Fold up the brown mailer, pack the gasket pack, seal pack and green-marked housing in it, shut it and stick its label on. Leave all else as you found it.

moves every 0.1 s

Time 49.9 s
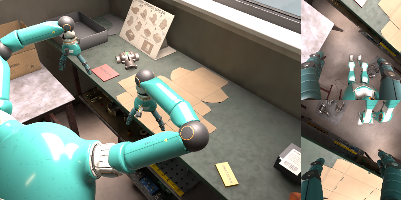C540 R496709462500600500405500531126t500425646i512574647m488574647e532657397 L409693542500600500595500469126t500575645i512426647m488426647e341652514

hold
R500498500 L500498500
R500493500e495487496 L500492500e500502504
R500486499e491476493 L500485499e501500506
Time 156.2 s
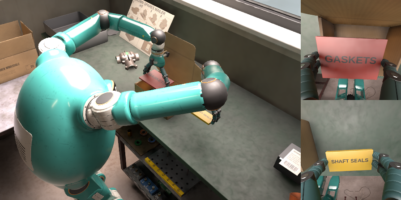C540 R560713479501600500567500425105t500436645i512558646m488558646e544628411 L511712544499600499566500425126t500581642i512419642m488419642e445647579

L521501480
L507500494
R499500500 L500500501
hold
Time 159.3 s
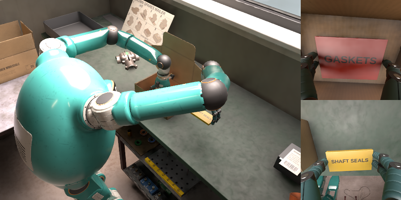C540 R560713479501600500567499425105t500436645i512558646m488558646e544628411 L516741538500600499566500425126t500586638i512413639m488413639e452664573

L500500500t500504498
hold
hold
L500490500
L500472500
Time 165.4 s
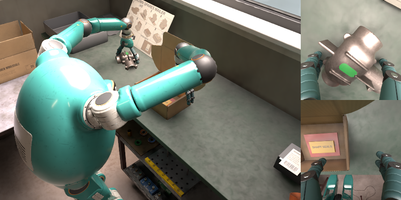C540 R536711511500600500567500425122t500430646i512569647m488569647e542626439 L465741643499600499582500442126t500578643i512422645m488423645e413665594

R532495457
R533496456
R533495456 Lt500499500
R525496466 Lt500498500
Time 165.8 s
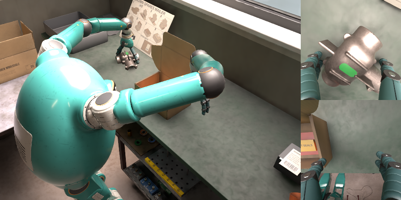C540 R551708490500600500566500425122t500430646i512569647m488569647e544626419 L465741643499600499582500442126t500579644i512423645m488423645e413665594

R511499484500500500500
R502500498e499497498
hold
hold
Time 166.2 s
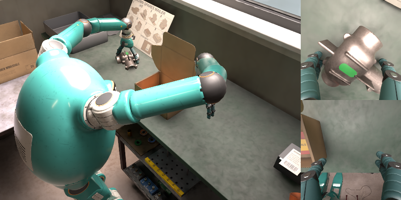C540 R554708486500600500567500425122t500430646i512569647m488569647e543626415 L465741643499600499582500442126t500578644i512423645m488423645e413665594

hold
hold
hold
R500499501
hold
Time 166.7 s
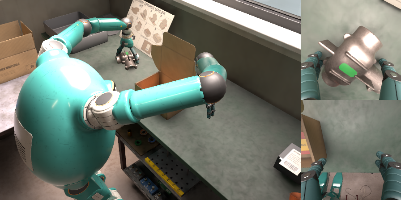C540 R554707486500600500566500425122t500430646i512569647m488569647e543625416 L465741643499600499582500442126t500578644i512423645m488423645e413665594

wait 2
Lt500499501i500505502m500507502
L500499500
Lm500505501
Li500506501m500498500
hold
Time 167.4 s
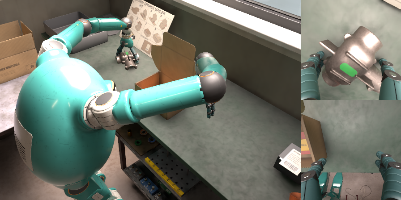C540 R554707486500600500567500425122t500430646i512569647m488569647e543625416 L465741644499600499582500442126t500578644i512429647m488424646e413665594

Li500505500m500498500
Li500505500
Li500505500
Li500505500
Li500505500
Li500506500
Lt500496502i500501501m500504502
Lt500482506i500511503m500514505
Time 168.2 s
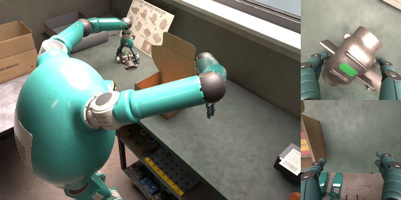C540 R554707486500600500567500425122t500430646i512569647m488569647e543625416 L465741644499600499582500443126t500577644i512436646m488424646e413664594

Lt500467508i500523503m500525507
Lt500458506i500533502m500533507
Li500530501m500532506
Li500531500m500533505
Lt500465503
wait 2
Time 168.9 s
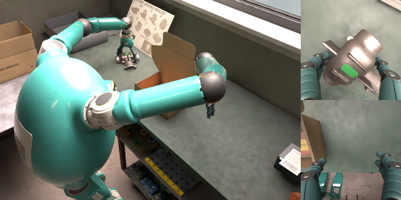C540 R554707486500600500566500425122t500430646i512569647m488569647e543625416 L465740644499600500582501442116t500568647i512441647m488429648e413664594

hold
L500497500
L500492500
L500486500
L500483500
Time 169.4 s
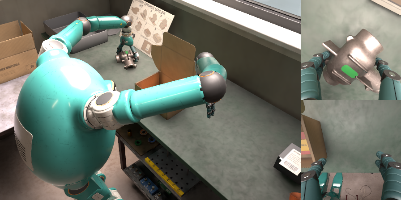C540 R554707486500600500567500425122t500430646i512569647m488569647e543625416 L465737644499600500582500442116t500569647i512441647m488430648e412663594

L500488499
L500494500
L500497500
hold
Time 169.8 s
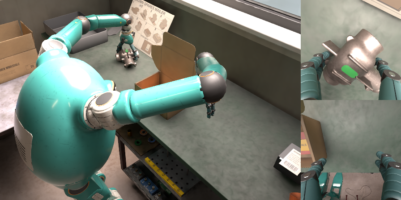C540 R554707486500600500566500425122t500430646i512569647m488569647e543625416 L465735644499600500582500442116t500569647i512441647m488430648e411661595

hold
L500481500e499488500
L500464499e496479501
L501460492499499500500e490477500
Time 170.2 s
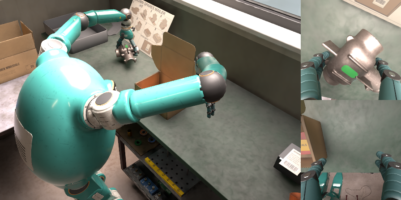C540 R554707486500600500566500425122t500430646i512569647m488569647e543625416 L466727644500600500582500442116t500569647i512441647m488430648e410656595

L501470481499498500500
L502477470499497500500
L502484460499496500500
L503489453499495500500
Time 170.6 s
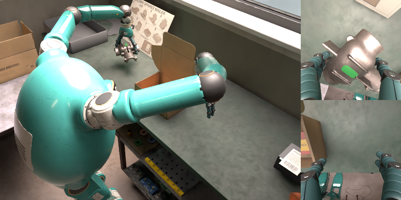C540 R554707486500600500566500425122t500430646i512569647m488569647e543625416 L466717632500600499584500446116t500569647i512441647m488430648e401649596

L503490451499495500500
L503490450499495500500
L504490450499495500500t500465504m500531505
L504489450499495500500
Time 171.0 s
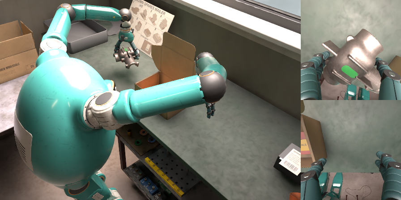C540 R554707486500600500566500425122t500430646i512569647m488569647e543625416 L468713608500600500589500454116t500569647i512441647m488430648e395645595

L504489451499495500500
L506491452499495500500e504492499
L509492454499495501500e511493499
L514493456499495501500e519496499
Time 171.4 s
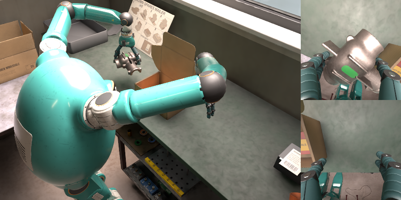C540 R554707486500600500566500425122t500430646i512569647m488569647e543625416 L471709587499600500592501461116t500569647i512441647m488430648e396642595

L520494459499495500500
L526497463499495500500
L532497467499495500500
R500500500 L536497469499495500500
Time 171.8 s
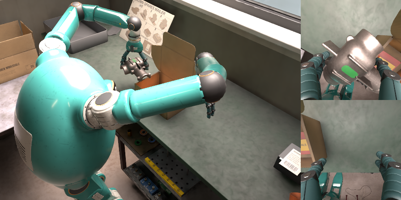C540 R554707486500600500566500425122t500430646i512569647m488569647e543625416 L483708572499600499595501468116t500569647i512441647m488430648e409643594

L537498469500495499500
L537499469500495499500
L537498470500495499500t500466504i500531501
L537498470499495500500e541499482
